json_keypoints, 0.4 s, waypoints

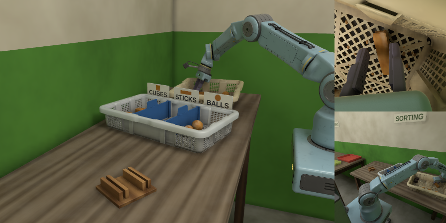R 634 -400 43, 34 23 -91, 55 -83 0, 30. Base. Camera 245 989 374, 35 -89 -30, -93 -36 0
{"arm": {"points": [592.5, -428.1, 151.9, 620.0, -379.1, 42.9, 647.8, -421.1, 42.7]}, "base": [0.0, 0.0, 0.000]}

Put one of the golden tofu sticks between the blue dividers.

{"arm": {"points": [590.5, -427.5, 130.7, 621.9, -384.5, 21.6, 642.6, -415.5, 21.7]}, "base": [0.2, 0.0, 0.000]}
